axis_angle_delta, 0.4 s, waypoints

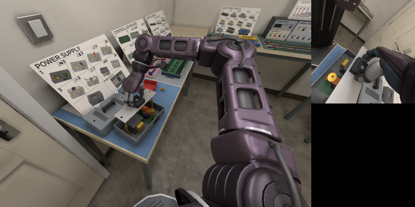R 450 -153 152, 0 0 -100, -43 90 0, 43, tips 13 12 104, 20 67 105, 5 67 105, -8 34 49, -18 33 44. Base. Head -31 46. Camera 120 -44 483, 60 -36 -72, -51 -86 0

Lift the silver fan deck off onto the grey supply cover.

position: 5.5 6.2 -1.7; rotation: 0.03 0.16 0.99 0.7; gripper: 2.8; thumb: 0.2 2.3 -0.5; index: -0.1 -1.2 -0.2; middle: 0.0 -1.3 -0.3; ring: 0.0 0.1 -0.1; little: 0.0 0.1 -0.1
base: 0.0 0.0 0.0
